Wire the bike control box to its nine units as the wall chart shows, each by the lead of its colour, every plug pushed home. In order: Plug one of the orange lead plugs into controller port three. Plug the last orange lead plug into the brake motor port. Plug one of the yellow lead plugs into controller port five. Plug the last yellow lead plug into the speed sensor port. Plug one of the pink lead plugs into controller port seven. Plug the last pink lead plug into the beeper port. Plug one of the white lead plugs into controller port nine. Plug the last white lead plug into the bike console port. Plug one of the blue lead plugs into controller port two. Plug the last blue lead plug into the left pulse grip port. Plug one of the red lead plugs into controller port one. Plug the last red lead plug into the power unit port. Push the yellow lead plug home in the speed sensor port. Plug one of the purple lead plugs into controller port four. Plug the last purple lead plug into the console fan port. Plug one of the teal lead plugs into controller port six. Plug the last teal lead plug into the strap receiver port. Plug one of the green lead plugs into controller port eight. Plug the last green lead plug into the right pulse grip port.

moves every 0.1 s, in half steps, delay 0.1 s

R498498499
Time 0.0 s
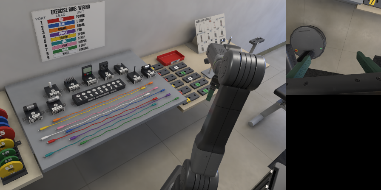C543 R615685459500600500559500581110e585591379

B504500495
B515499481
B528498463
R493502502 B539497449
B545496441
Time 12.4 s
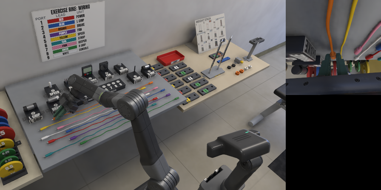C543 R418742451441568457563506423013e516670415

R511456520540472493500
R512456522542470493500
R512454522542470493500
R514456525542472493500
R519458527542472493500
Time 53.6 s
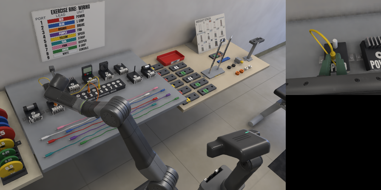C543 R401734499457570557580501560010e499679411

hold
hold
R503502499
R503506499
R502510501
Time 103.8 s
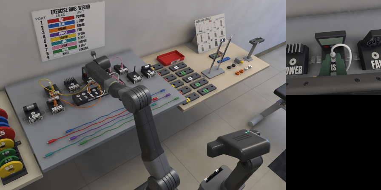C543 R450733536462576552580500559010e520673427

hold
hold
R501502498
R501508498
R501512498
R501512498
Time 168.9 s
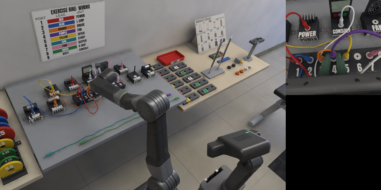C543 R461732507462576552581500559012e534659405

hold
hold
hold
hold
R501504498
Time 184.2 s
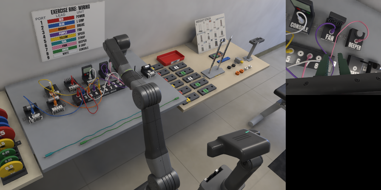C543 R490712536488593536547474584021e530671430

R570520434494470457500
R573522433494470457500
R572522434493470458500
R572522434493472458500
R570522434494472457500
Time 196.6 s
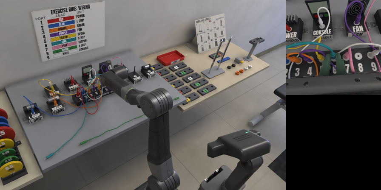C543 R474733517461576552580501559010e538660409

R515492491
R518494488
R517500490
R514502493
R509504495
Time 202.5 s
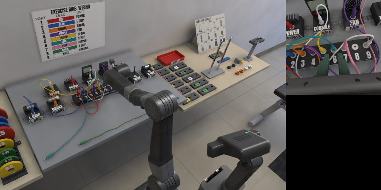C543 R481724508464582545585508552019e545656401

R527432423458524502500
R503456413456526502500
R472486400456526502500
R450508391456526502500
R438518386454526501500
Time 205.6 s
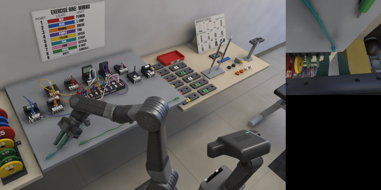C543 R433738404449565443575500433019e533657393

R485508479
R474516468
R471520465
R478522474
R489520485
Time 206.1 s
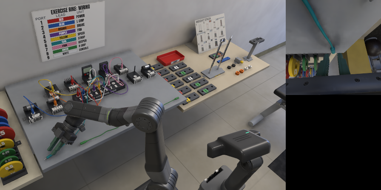C543 R426743397449565443575500434019e529659392

R495514491
R499510497
R500506500
R502502501
R503500499
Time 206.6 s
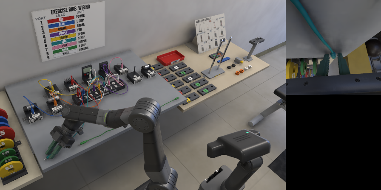C543 R425746396449565443575500434019e527659392

R503498499500500500481
hold
hold
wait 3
R502492501502500501500
R502482505506496500500
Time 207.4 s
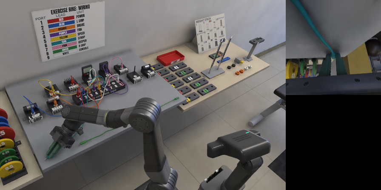C543 R425746395449565443575500434011e527659392

R502470512515490500500
R503460519527482498500
R504452523538476498500
R504448528544474498500
R502448531546472497500
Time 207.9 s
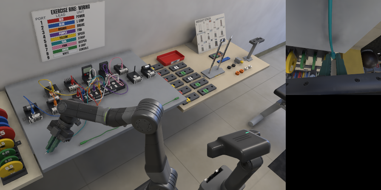C543 R426736400458578453584514448011e530658389

R503448534546472497500
R512450539542474498500
R523450550538476498500
R544452568533480498500
R561452583526484500500
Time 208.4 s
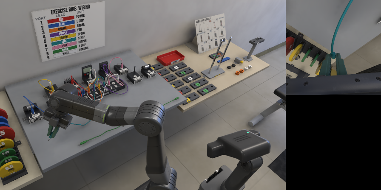C543 R429722412468592479594528479011e534657387

R572452592522486498500
R576454594522488498500
R578456595522488498500
R577458596520488498500
R579468597520488498500
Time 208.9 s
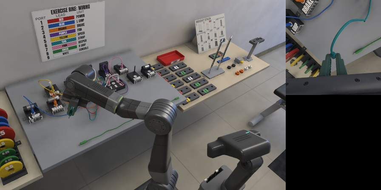C543 R447710435470595494595529496011e542655388

R583480599522486498500
R584490601522486498500
R584496601522488498500
R584500601522488498500
R586500602522486498500
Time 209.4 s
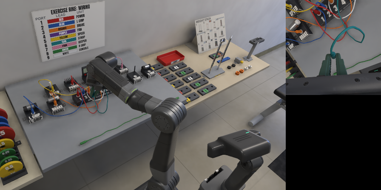C543 R469705463471595509595527514011e548654389

R586500602522486498500
R584500601522488498500
R584500601522488498500
R584500601524488499500
R583498603523488501500
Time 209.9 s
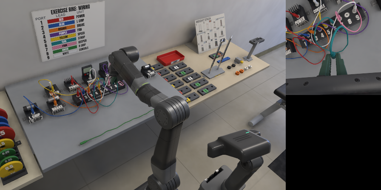C543 R493705492470592525592521532011e551654394

R583498603522486500500
R584500601522486498500
R582500601522488498500
R571512596522488498500
R556532594522488500500
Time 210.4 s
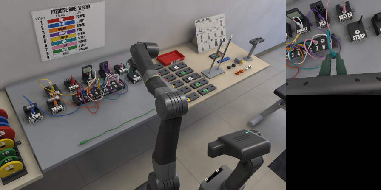C543 R516704520467586539587513547011e552656406

R535558588522490500500
R517580580520490499500
R504584569515492500500
R500578558513494501500
R493560543509496499500
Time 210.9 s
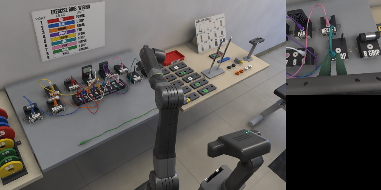C543 R525721544462578550582503558011e552662423

R489542526504498500500
R490524513
R493512506
R495504502
hold
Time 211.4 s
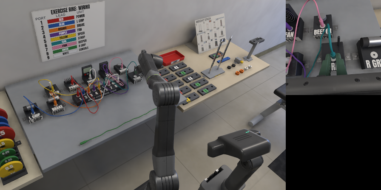C543 R523732552461576552580500559011e550666430

hold
hold
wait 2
R498498495
hold
hold
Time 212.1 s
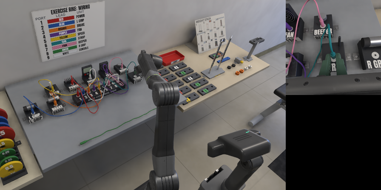C543 R522732552461576552580500559011e550666430

hold
R499502497
R499508497
R499512497
R499514497
R499512497
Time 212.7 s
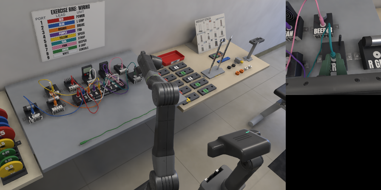C543 R522735552461576552580500559011e550666431

R501510498
hold
R499506497
hold
hold
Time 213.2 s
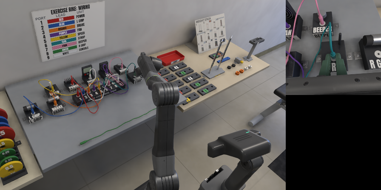C543 R522736552461576552580500559011e550667431

hold
R500508496
R500516496
R499520497
R499524497
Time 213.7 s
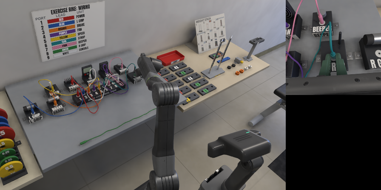C543 R522737552461575553581500559011e550667431

R499524497
hold
R499506497
R499496497
R500494496
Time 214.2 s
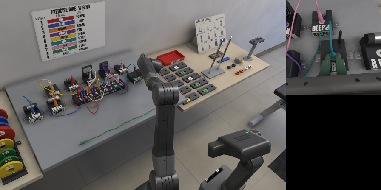C543 R522738552461576552581500559011e550667431

hold
hold
R500494496500500500510
R500494496500500500508
hold
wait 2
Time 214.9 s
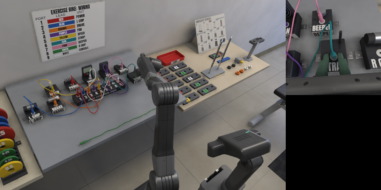C543 R522738551462576552581500559021e550667431

hold
R503494497
R506486490
R515468478497502501500
R527448461490508503500
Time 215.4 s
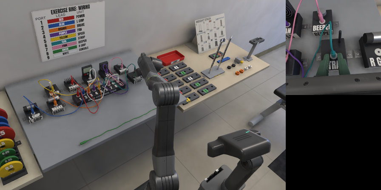C543 R524734549462577551581501559019e551665429

R537432446480514502500
R544418436470520505500
R540418428465526505500
R526428420461528506500
R500452409459528505500
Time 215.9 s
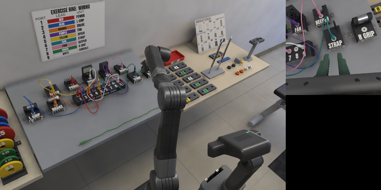C543 R533716534466586538590517541019e554661419

R468482398459526505500
R444504389458526507500
R433514384458528507500
R428518384459528505500
R427518384458528507500
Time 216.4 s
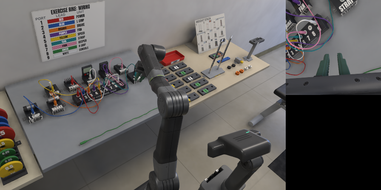C543 R520714502468594510595532503019e553656404

R427518384458528507500
R427516382458528507500
R425516383458528507500
R424516385460528508500
R424516385460528508500
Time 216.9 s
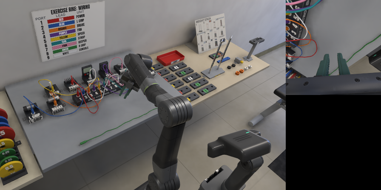C543 R501719473462592486589532469019e554654395

R427514384458526507500
R428516386458526509500
R428518391460528508500
R432526401461526506500
R442540414463524506500
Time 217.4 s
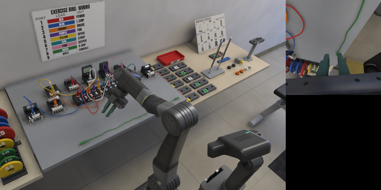C543 R480724440450578464574517435019e557653385

R450550428467522508500
R457554437469522507500
R465550449474518505500
R476536464484512502500
R487520479491508501500
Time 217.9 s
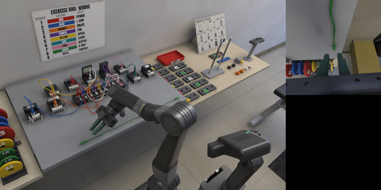C543 R469737424439566455560502420019e555653385

R495508491
hold
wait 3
R502500501
R501502503
hold
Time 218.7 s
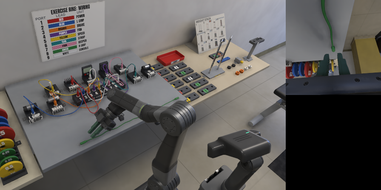C543 R469738423438565455559500419019e555653386

R502500501499500502500
hold
hold
R489504491
R477510482
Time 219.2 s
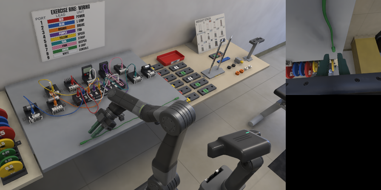C543 R468739424438564455559501419019e555653386

R468516474
R465520470
R472520478
R486520488
R493516495
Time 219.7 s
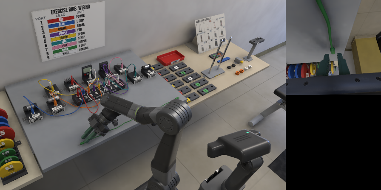C543 R461743418438564455559500419019e552653387

R497510497
R499506497
hold
hold
R502500501500500500481
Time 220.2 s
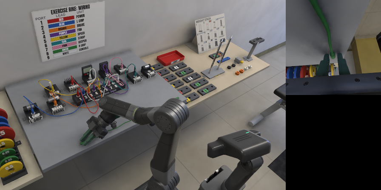C543 R459746417438564455559500419019e550654389

hold
hold
hold
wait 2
R499492502503498499500
R500484506505496498500
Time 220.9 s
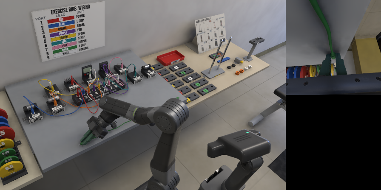C543 R460746417438564455559500419010e550654389

R498470514516490498500
R498460525527482498500
R496456535535474495500
R495454543540470492500
R494454545543470494500
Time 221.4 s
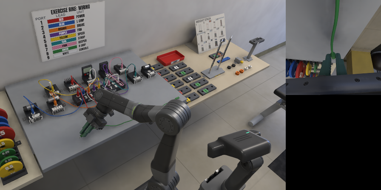C543 R459735425449578463574518435010e551653387

R494452545543470494500
R499450551543470494500
R505446556542470493500
R518438568540472492500
R530430579539474494500
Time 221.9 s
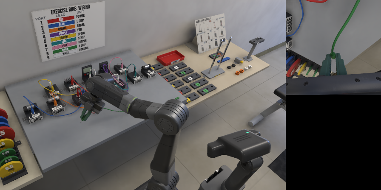C543 R459720441462591485590532470010e550654387

R542428588536474495500
R549432596537474494500
R553450604537476494500
R552470610537476494500
R554486615539474494500
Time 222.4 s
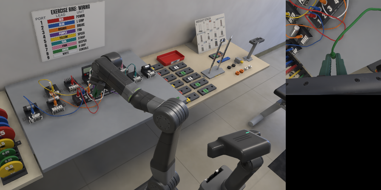C543 R471705465467594507594533501010e549654389

R556494618539474494500
R557496620539474494500
R555500620539474494500
R547514612537474494500
R537532604536476495500
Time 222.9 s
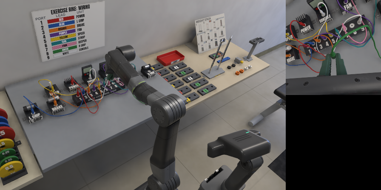C543 R487705501467588534590519539010e547655398

R523560592534478497500
R512582581532480496500
R504586569528484496500
R501578556520486498500
R496560542513492499500
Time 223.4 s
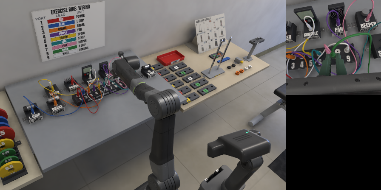C543 R490724523462578550581502558010e544658409

R491542527506496500500
R490526513
R495514507
R497504501
hold
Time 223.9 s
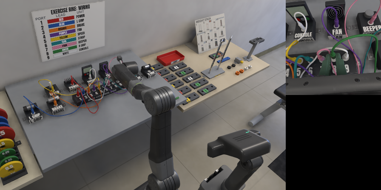C543 R488731528461577551580501559010e541660414

hold
R501500498
hold
hold
R502498496
hold
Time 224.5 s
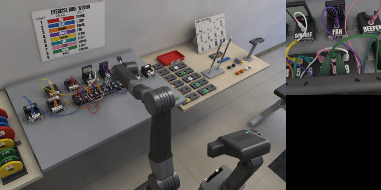C543 R488731527461577551580501559010e541660414

hold
hold
R499502497
R498508499
R500512500
R501514498
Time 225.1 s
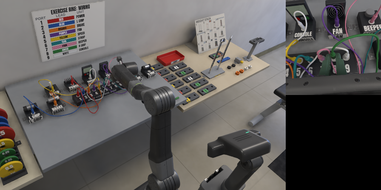C543 R488732527461577551580501559010e541660414

R501512498
R501510498
R501508498
hold
hold
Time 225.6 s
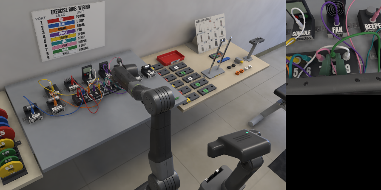C543 R488735527461576552580501559010e541661414

R501514498
R501520498
R501520498
R501524498
R501524498
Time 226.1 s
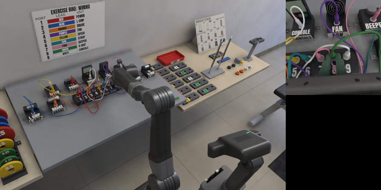C543 R488736527460575553580501559010e541661415

hold
R501506498
R501498498
R501494498
hold
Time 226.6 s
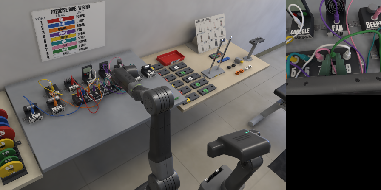C543 R488737527461577551580501559010e540661415

hold
R501494498502500501510
R501494498502500501509
hold
hold
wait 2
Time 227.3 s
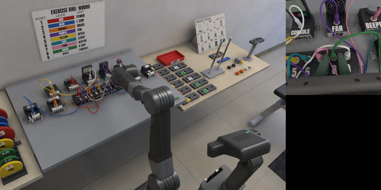C543 R488736527461576552580501559019e541661415

R502498494
R506490490
R515474480500498496500
R524458469498492488500
R530446458498486480500
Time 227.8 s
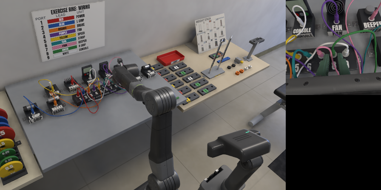C543 R491731523463578550579498562019e543659410

R537438452495478470500
R540434449494472463500
R543434448493472458500
R549444453493472458500
R560464464493470458500
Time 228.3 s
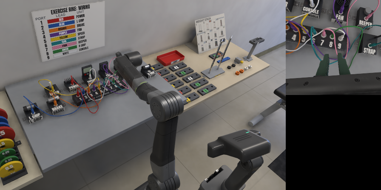C543 R501715511479589540560479577019e547656403

R574486476493470458500
R588508486494470457500
R596520492494470457500
R599522495493470458500
R598522497493470458500
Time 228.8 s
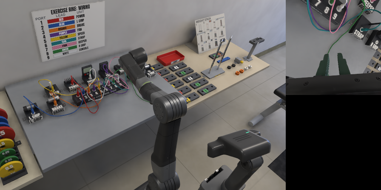C543 R524715507505594533524467591019e550655400

R598522497494470457500
R598522497494470457500
R598522497494472457500
R598522497496472457500
R596524498496470457500
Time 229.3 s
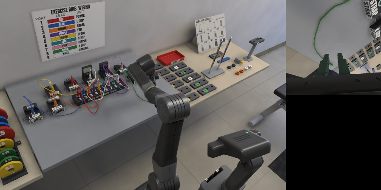C543 R553721506536587534481472594019e553655399

R591532498494470457500
R582544499494470457500
R575552501495470459500
R572554499495470459500
R558546500495476465500
